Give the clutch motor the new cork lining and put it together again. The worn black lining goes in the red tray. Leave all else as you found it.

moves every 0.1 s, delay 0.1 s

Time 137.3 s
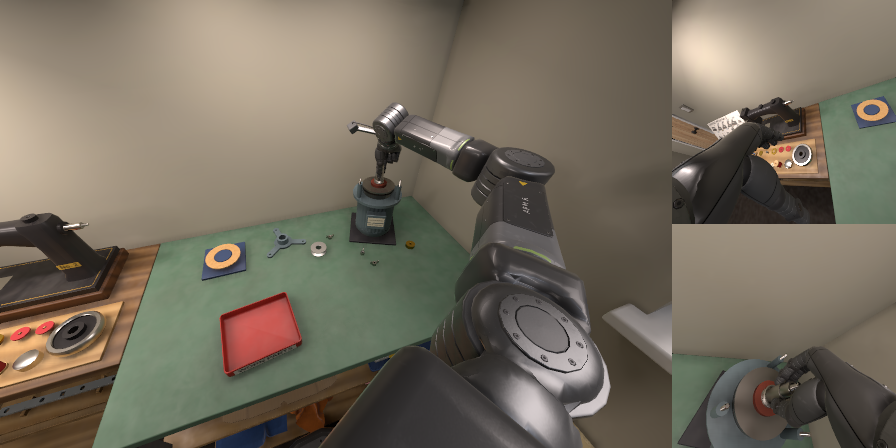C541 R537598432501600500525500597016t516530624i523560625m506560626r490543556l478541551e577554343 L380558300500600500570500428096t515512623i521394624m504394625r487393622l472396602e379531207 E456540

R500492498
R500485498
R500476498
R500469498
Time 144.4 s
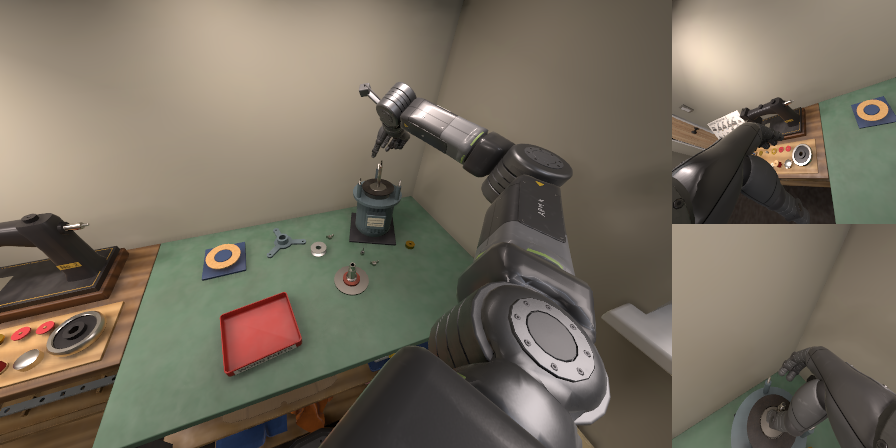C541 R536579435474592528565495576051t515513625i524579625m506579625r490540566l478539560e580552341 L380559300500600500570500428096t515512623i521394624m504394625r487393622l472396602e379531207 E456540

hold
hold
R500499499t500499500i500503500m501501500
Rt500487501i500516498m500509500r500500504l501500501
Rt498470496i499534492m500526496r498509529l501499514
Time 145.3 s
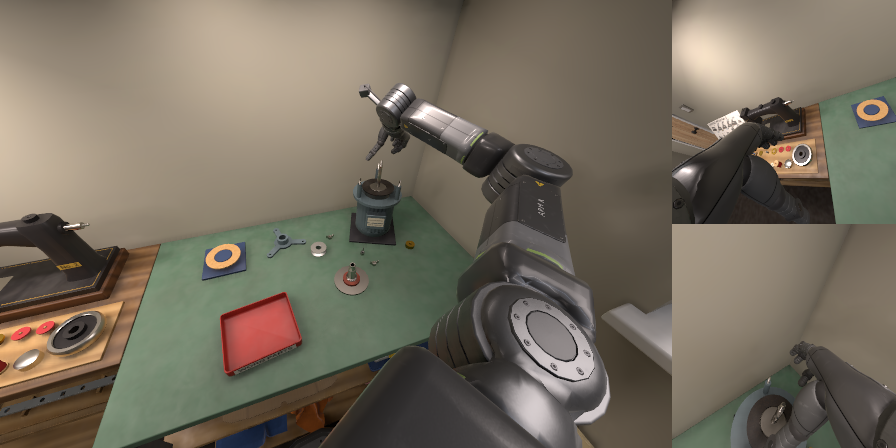C541 R536580435474592529565495576096t514469612i521626610m504622614r485595617l473575606e580552341 L380559300500600500570500428096t515512623i521394624m504394625r487393622l472396602e379531208 E456540

Rr502521490l499528483
Rr502508495l501508492
R500502498t500505505i500495505m500494506r501495505l504494506
R500510498t500511509i500489510m500488510r500489509
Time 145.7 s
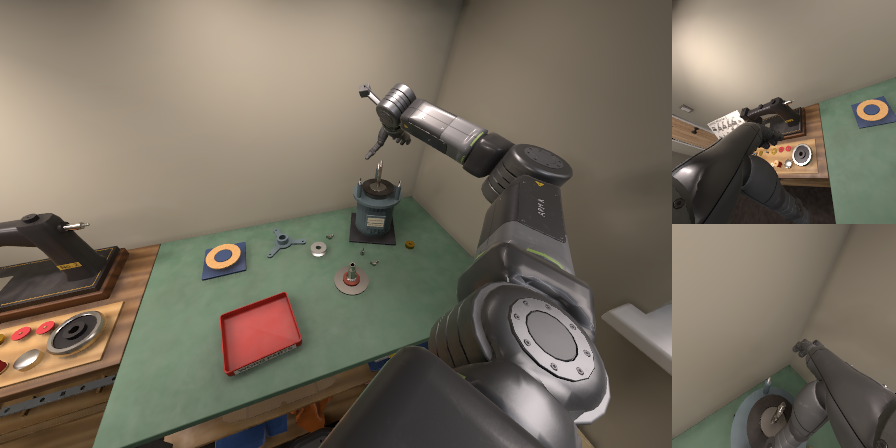C541 R536580435474592529565495576096t515464607i521630607m504630608r487630605l470623586e580552341 L380559300500600500570500428096t515512623i521394624m504394625r487393622l472396602e379531208 E456540

R500520498t500512509i500488510m500488510r500488510l502492508
R500528499t500510506i500494504m500494504r500495504
R500533499t500504503i500498501m500499500r500496503
R500534498t500499499i500496502m500498500l500499501
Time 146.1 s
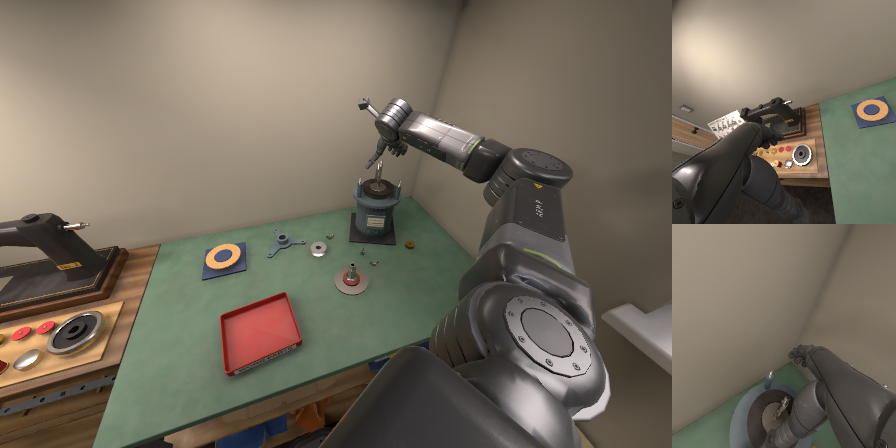C541 R536589435474592529565495576096t515476616i521618616m504618618r487619615l472614595e581553341 L380559300500600500570500428096t515512623i521394624m504394625r487393622l472396602e379531208 E456540

R500534498t500493496i500498502m500497502
R500534498t500499499i500497502
R500534499t500504502i501500500m500501500
R500532499t500511505i500495502m500499500
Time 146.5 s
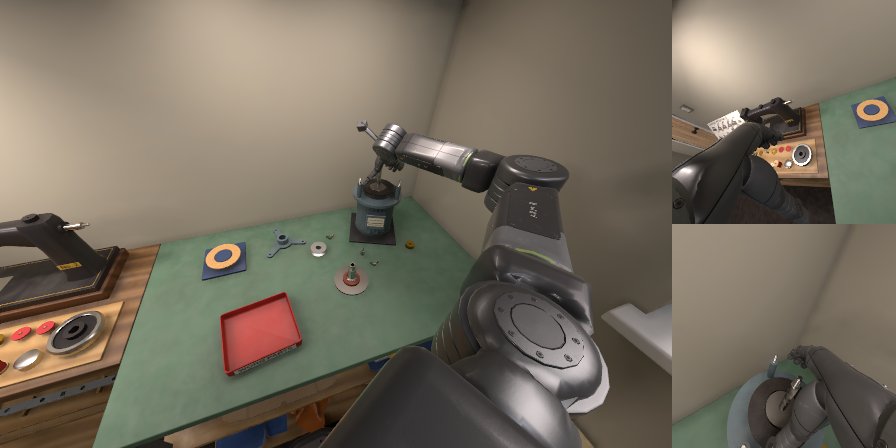C541 R536603435474592529565495576096t515474615i521616618m504616620r487616616l472613596e582556340 L380559300500600500570500428096t515512623i521394624m504394625r487393622l472396602e379531208 E456540

R500527498t500501500i500499500m500500501
R500519498t500501500i500501499m500500501
R500510498501500501500t500506502i500498501m500498500
R500504498t500499500i500501500m500499500
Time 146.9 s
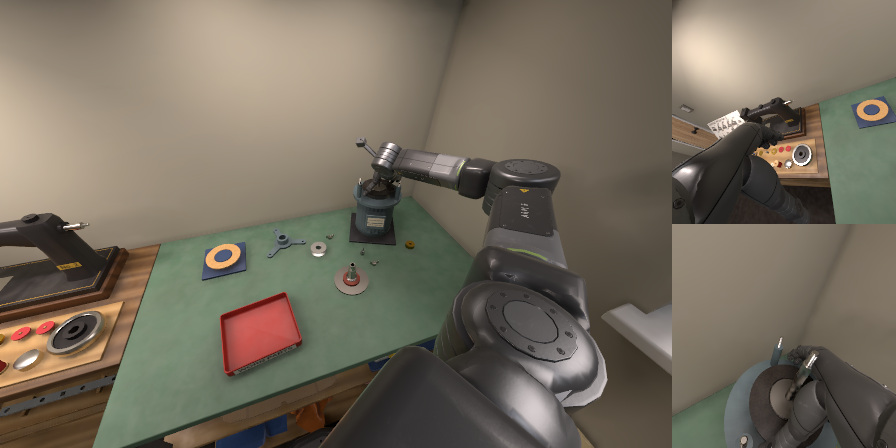C541 R536614435474592529565495576096t515480618i521615618m504616620r487616616l472613596e581558341 L380559300500600500570500428096t515512623i521394624m504394625r487393622l472396602e379531207 E456540

Rt500503501i500499500m500498500
Rt500496499i500502500m500501500
Ri500501500
R501498499t500500501i500500501m500499502r500497502l500497502
Rt500504502i500494503m500496503r500495503l500495504
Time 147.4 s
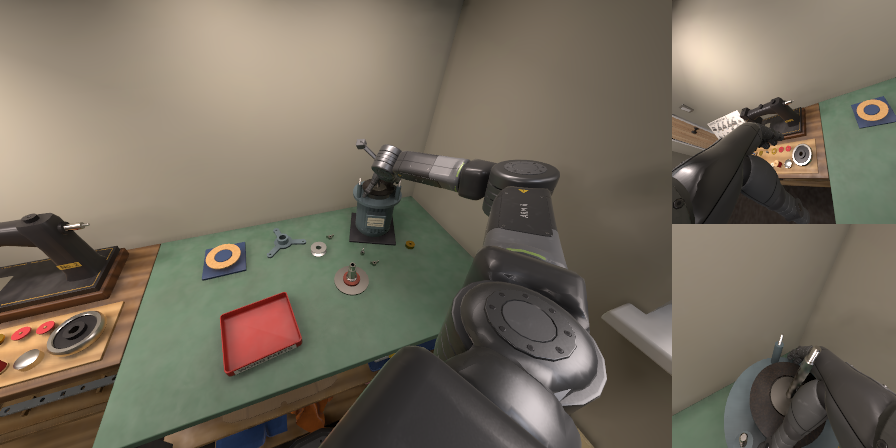C541 R536614435473592529565495576096t515479618i521615619m504615620r487616616l472613596e581558341 L380559300500600500570500428096t515512623i521394624m504394625r487393622l472396602e379531207 E456540

Rm500495503r500494503
Rt500503501i500494503m500494503r500494503l500495503
Rt501500500i500496503m500494503r500495503l500494504
Rt500499500i500497502m500495502r500496502l500494504
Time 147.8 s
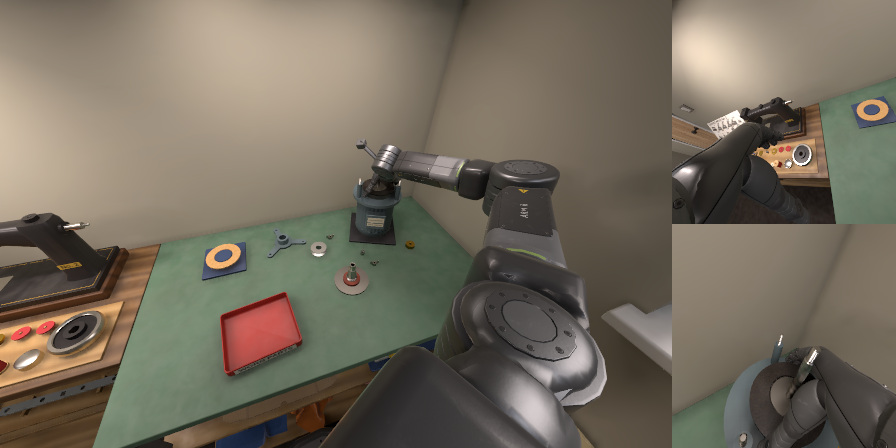C541 R536614435473592529565495576096t515481619i521609622m504610624r487609620l472607600e581558341 L380559300500600500570500428096t515512623i521394624m504394625r487393622l472396602e380531208 E456540

Ri500495502m500495501r500495501l500497502
Ri500495502m500495500r500495500l500497502
R500499498500500500500t500501500m500495500r500495500l500496502
Ri500502499m500495500r500494500l500496502
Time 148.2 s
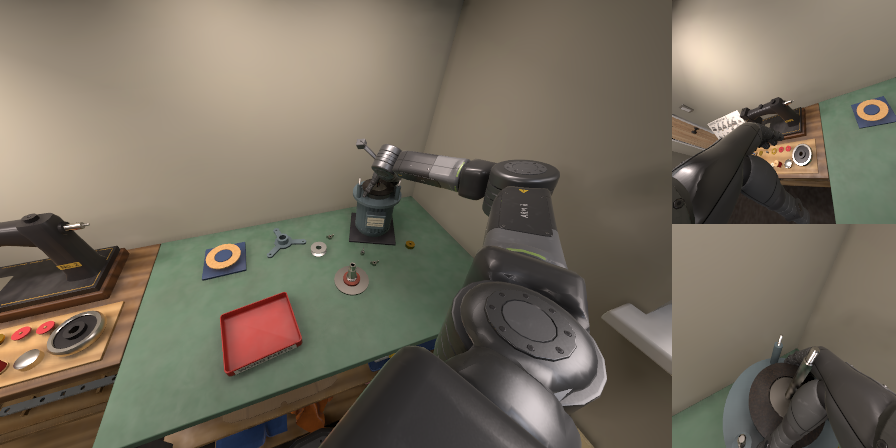C541 R536614435474592529565495576096t515479619i521605624m504603625r488604621l472601604e581558341 L380559300500600500570500428096t515512623i521394624m504394625r487393622l472396602e380531208 E456540

Rm500494500r500494500
Rm500495500r500494501
Rt500504501i500498501m500500501l500499501
Rt500507502i500497501m500501500r499498501
hold
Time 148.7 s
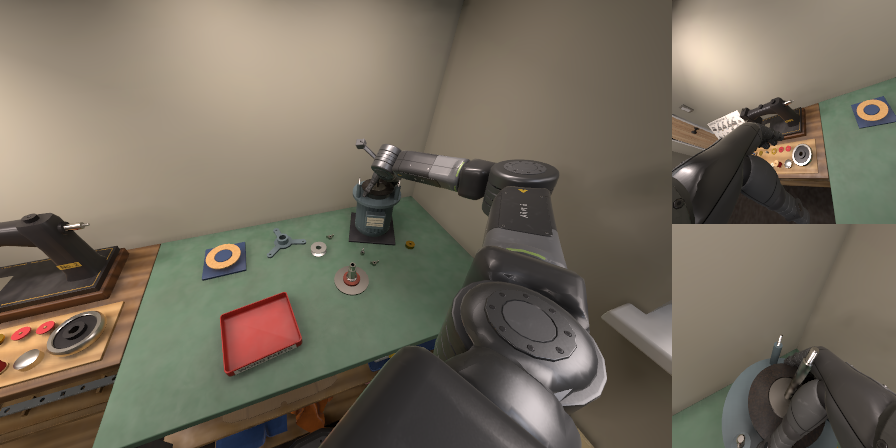C541 R536614435474592529565494576096t516480619i521604625m504599625r488600621l472598606e581558341 L380559300500600500570500428096t515512623i521394624m504394625r487393622l472396602e380531208 E456540

Rt499505502i499497501m500498500
Rt498503501m500497500r500497500
hold
R501499499
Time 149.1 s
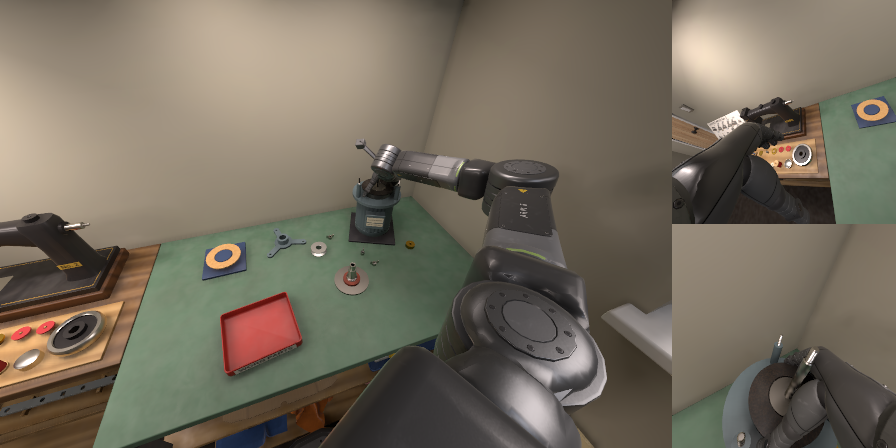C541 R536614435474592529565494576096t516482620i521605624m504600625r488599621l473596607e581558341 L380559300500600500570500428096t515512623i521394624m504394625r487393622l472396602e380531208 E456540

R501495498
R502490498
R502481498
R501472498
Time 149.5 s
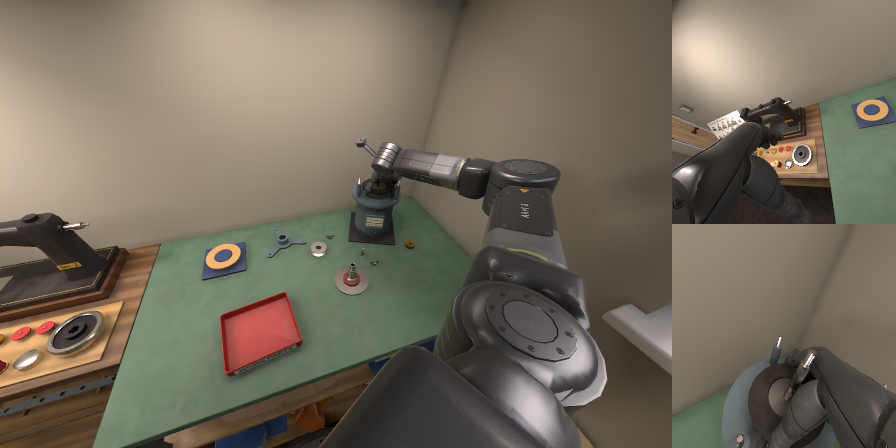C541 R536612435474592529565495576096t516482620i521604625m504600625r488597621l472596607e581558341 L380559300500600500570500428096t515512623i521394624m504394625r487393622l472396602e380531207 E456540

R498465498
R499463499
R499462499
R500463499
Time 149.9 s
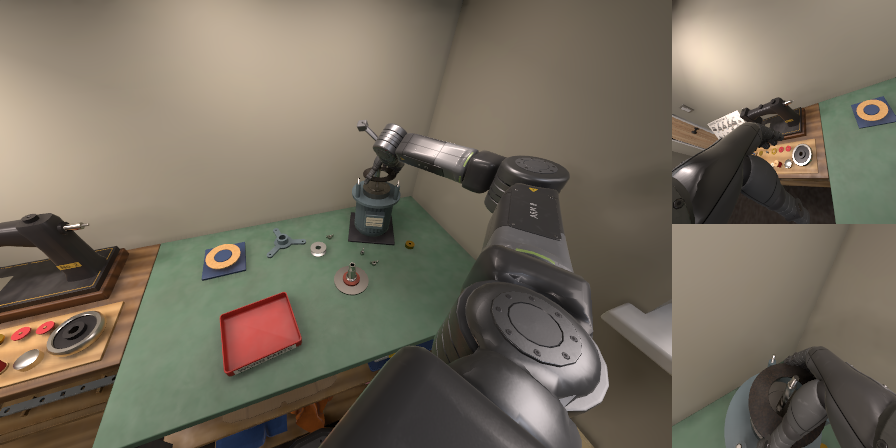C541 R536599435474592529565495576096t516482620i521604625m504600625r488597621l472596606e582556340 L380559300500600500570500428096t515512623i521394624m504394625r487393622l472396602e379531208 E456540

R500463499
R500464499t497503501
R499470498e497492501 Le500500500
R499478498
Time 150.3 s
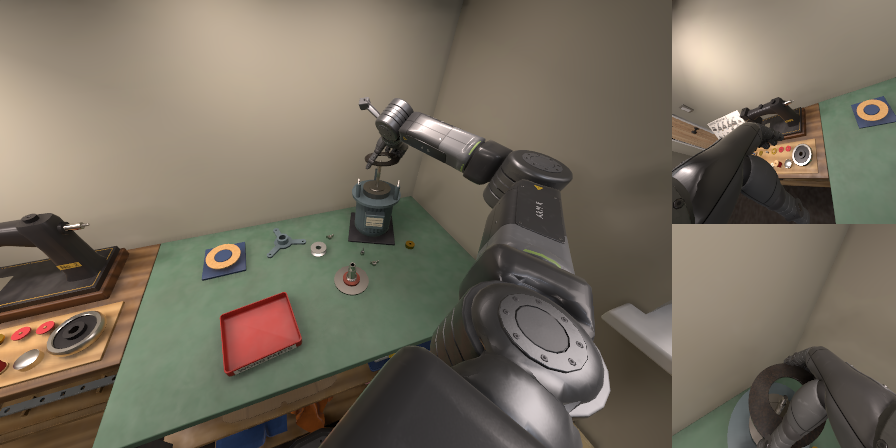C541 R536586435473592529565495576096t515482619i521604625m504600625r488597621l472596606e582554340 L380559300500600500570500428096t515512623i521394624m504394625r487393622l472396602e379531208 E456540

R500487498
Rt500503501m501497501r500499500
R500498499
hold
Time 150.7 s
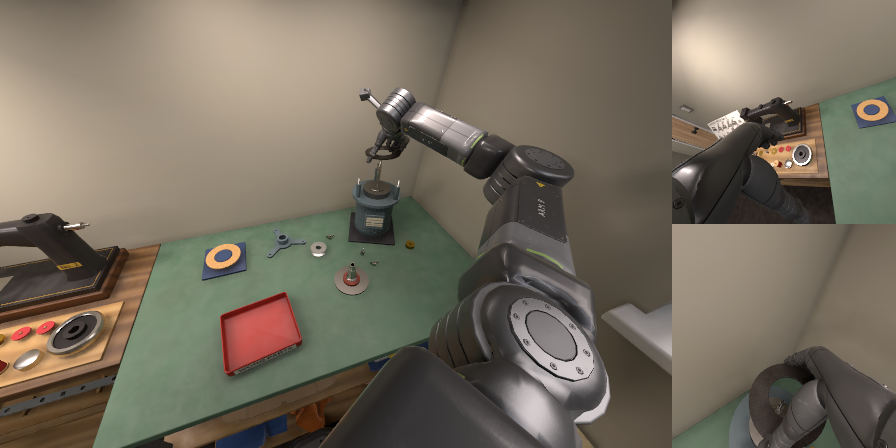C541 R536582435473592529565495576096t514482619i521604625m504600625r488597621l472596606e581552341 L380559300500600500570500428096t515512623i521394624m504394625r487393622l472396602e379531208 E456540

hold
B501503505
B505510519
B510520537
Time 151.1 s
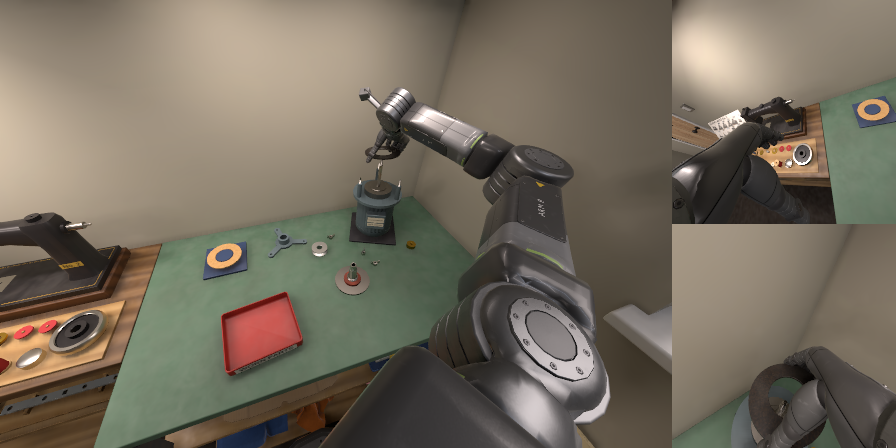C541 R535582435473592529565495576096t515482619i521604625m504600626r488597621l472596606e581552340 L380558300500600500570500428096t515512623i521394624m504394625r487393622l472396602e379531208 E456540

B514528550
B515530553
B513525546
B508516531
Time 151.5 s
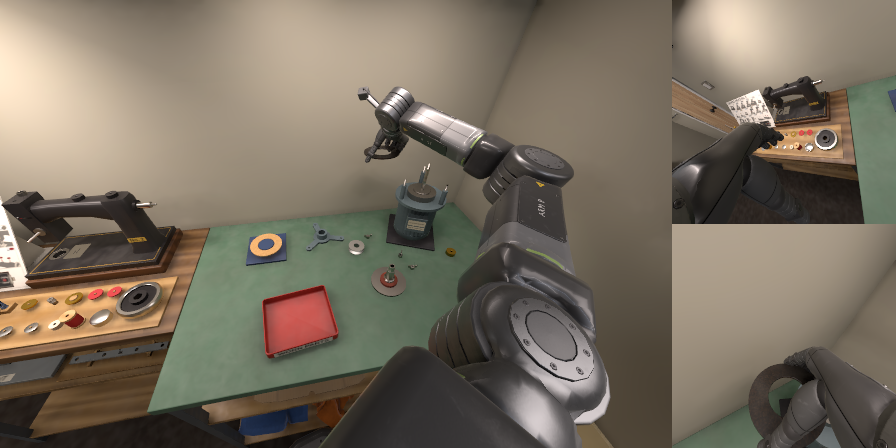C541 R535581435474592529565495576096t515482619i521604625m504600626r488597621l472596606e586552339 L379559299500600500570500428096t515512623i521394624m504394625r487393622l472396602e381532209 E456540

hold
hold
hold
hold
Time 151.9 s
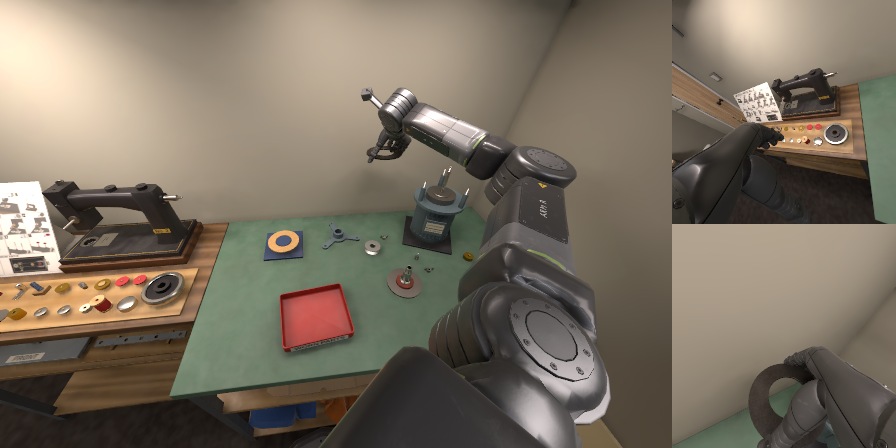C541 R537581435473592529565495575096t515482619i521604625m504600626r488597621l472596606e582552340 L381558300500600500570500428096t515512623i521394624m504394625r487393622l472396602e379531208 E456540

hold
hold
hold
hold
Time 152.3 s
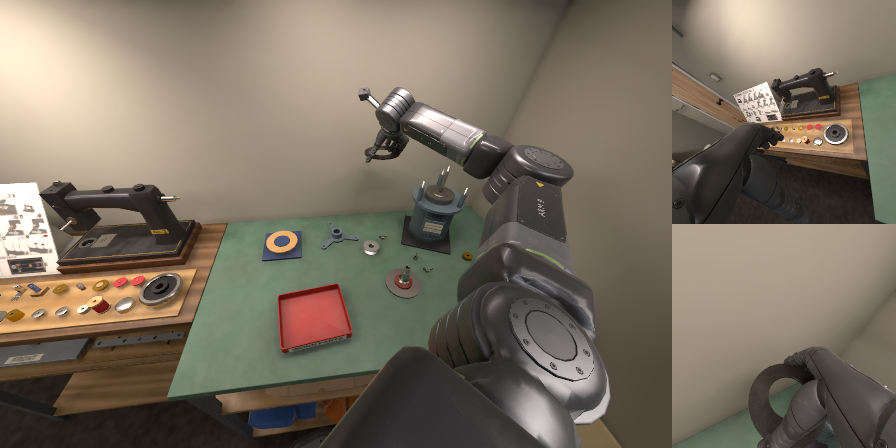C541 R535581435474592529565495576096t515482619i521604625m504600626r488597621l472596606e581552341 L380559300500600500570500428096t515512623i521394624m504394625r487393622l472396602e380532207 E456540

hold
Rt500503501l501500500
hold
hold
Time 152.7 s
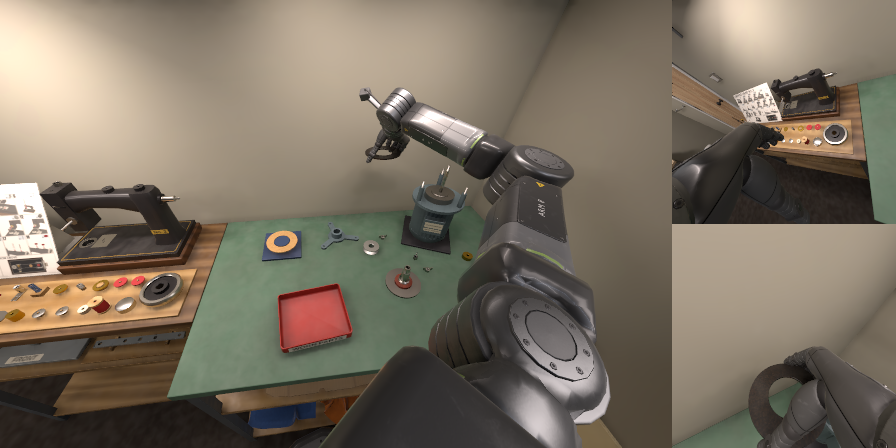C541 R536582435473592529565495576096t515482619i521604625m504600626r488597621l473596606e581552341 L380558300500600500570500428096t515512623i521394624m504394625r487393622l472396602e379531208 E456540

hold
Re501494499 Le500501501
hold
Re500490498
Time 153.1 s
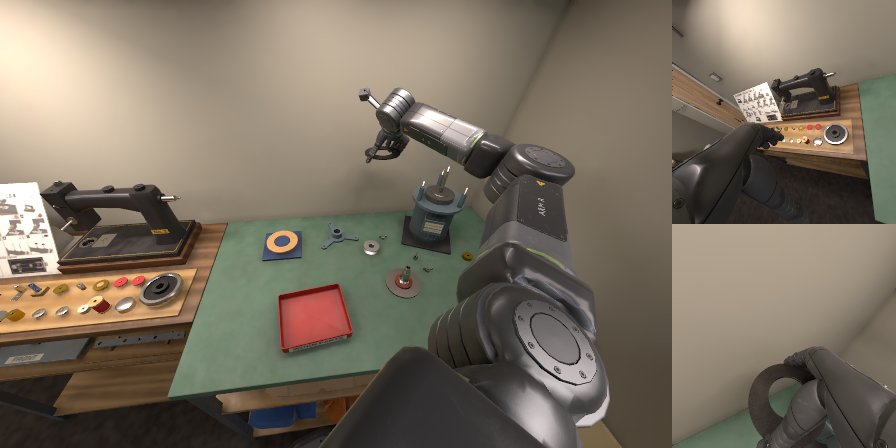C541 R536582435474592529565495576096t516482619i521604625m504600626r488597621l473596606e581552341 L380559300500600500570500428096t515512623i521394624m504394625r487393622l472396602e379532208 E456540

hold
Re500490498
Re500491499
Rt499503501m500498500l499499500e500488498
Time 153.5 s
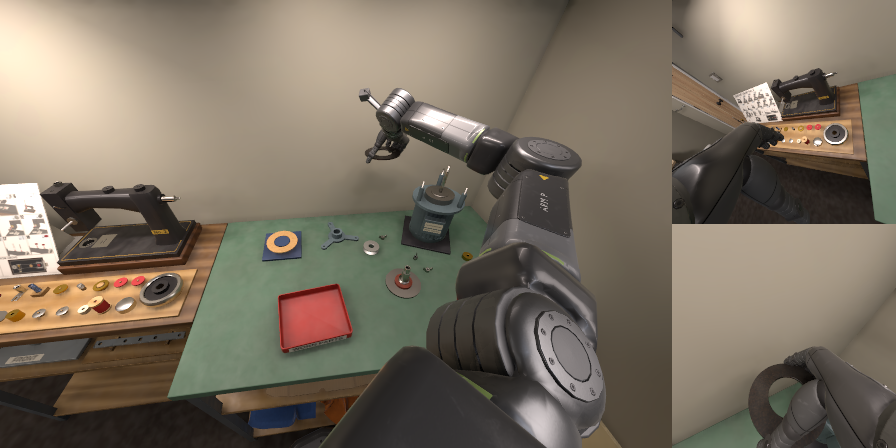C541 R536582435474592529565495576096t516482619i521604625m504600626r488597621l473596606e581548340 L380559300500600500570500428096t515512623i521394624m504394625r487393622l472396602e379532208 E456540

hold
Rl499501500e499489499
Re499486498
hold
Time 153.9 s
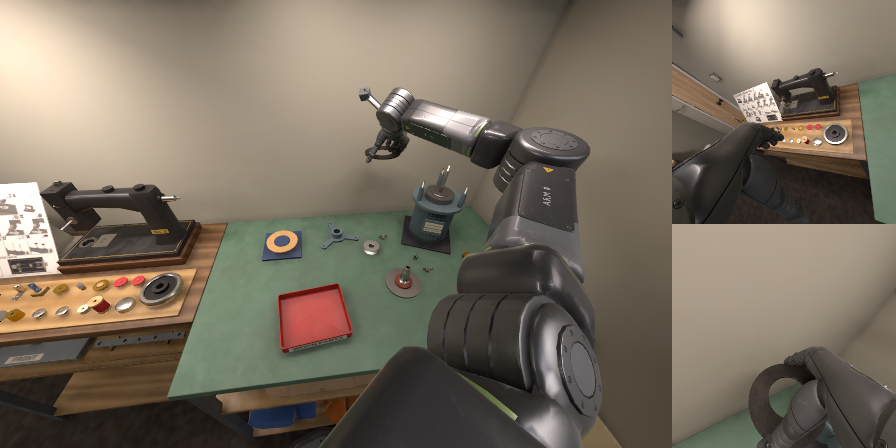C541 R536582435473592529565495576096t515482620i521604625m504600626r488597621l472597606e581545340 L380559300500600500570500428096t515512623i521394624m504394625r487393622l472396602e379532208 E456540

Rl500502499e499492499
hold
hold
Rm501498500l500502499
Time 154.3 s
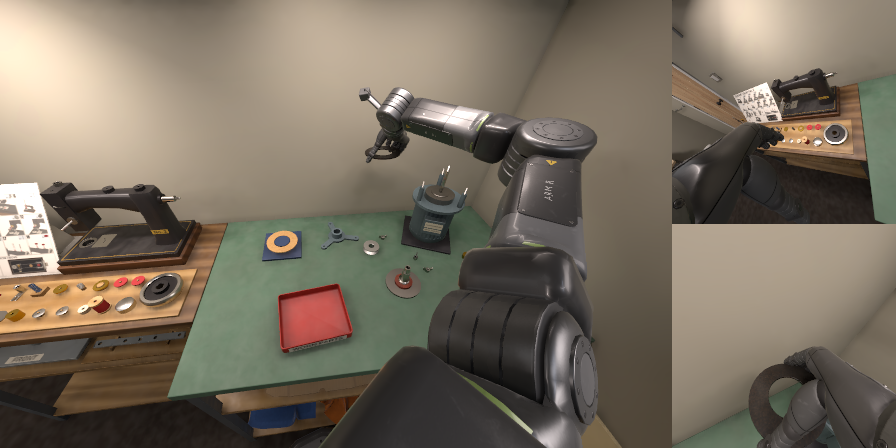C541 R536582435473592529565495576096t515482620i521604625m504600626r488597621l472599605e581541339 L380559300500600500570500428096t515512623i521394624m504394625r487393622l472396602e379532208 E456540

Rl500503499
Rl500506497
R498499495l500501499
R494501488500500499500
R488505478499500499500e506514499
R482509467498500498500l500498501e508519498
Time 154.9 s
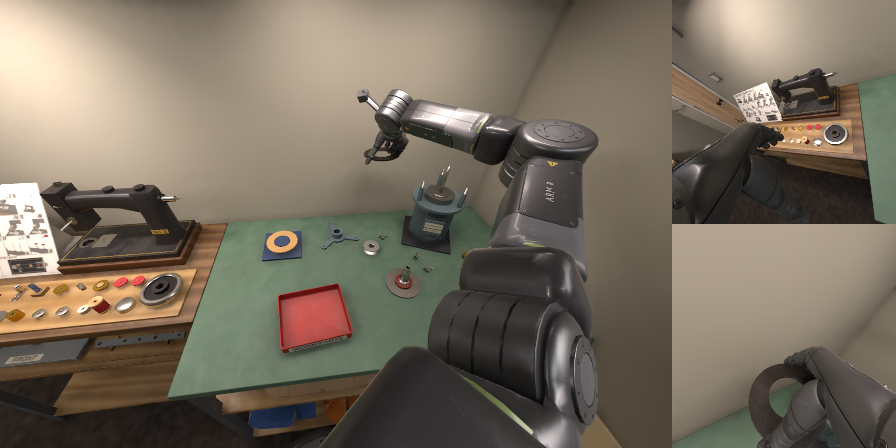C541 R534582433474592529565495576096t515482620i521604625m504600625r488597621l472599605e581541339 L380559300500600500570500428096t515512623i521394624m504394625r487393622l472396602e379532208 E456540

R478514458498500498500e507518498
R474516452497500497500e506514498
R472517450497500497500e502509500
R471518449497500497500
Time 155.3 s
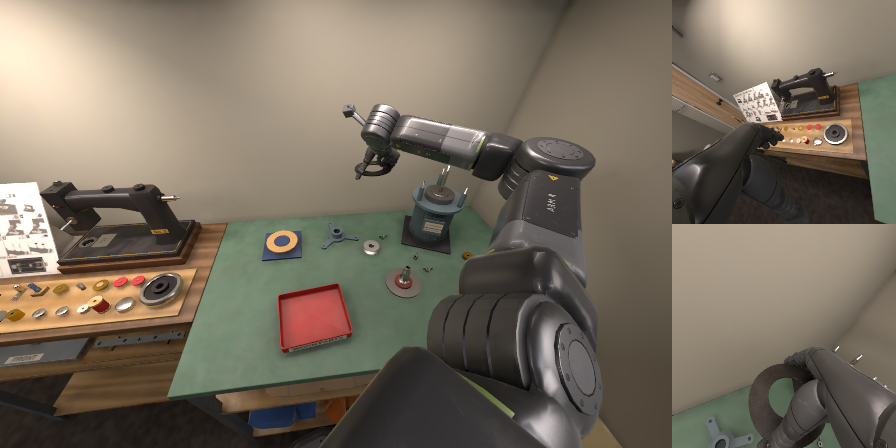C541 R525588417477594526565495576096t515482619i521604625m504600625r488597621l473597606e584548338 L380559300500600500570500428096t515512623i521394624m504394625r487393622l472396602e379532208 E456540

R471519449497500497500
R471520449496500497500
R471521449496500497500
R471522450496500497500
